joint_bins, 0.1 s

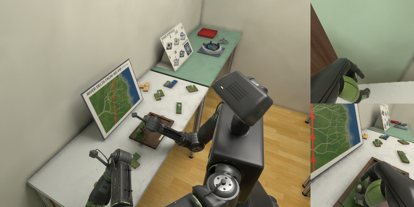R joints 23 -1 -23 108 -41 -110 96, 511 -195 45, 49 1 -87, 8 -100 4, 21, tips 15 22 124, 15 72 126, 6 43 72, -10 40 64, -22 40 57. L joints 84 49 -89 112 46 -114 163, 512 309 121, 50 5 -87, 13 -99 1, 16, tips 15 -25 125, 15 -68 126, 6 -43 75, -10 -40 66, -21 -39 59. Torso joints 411. Base. Camera 120 633 983, 26 -73 -64, -94 -34 0

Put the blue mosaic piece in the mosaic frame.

132 130 132 133 130 123 122 55 128 128 128 128 128 128 128 128 128 128 128 129 128 128 129 128 128 128 128 128 128 128 41 128 128 128 128 128 128 128 128 128 128 128 128 128 128 128 128 128 128 128
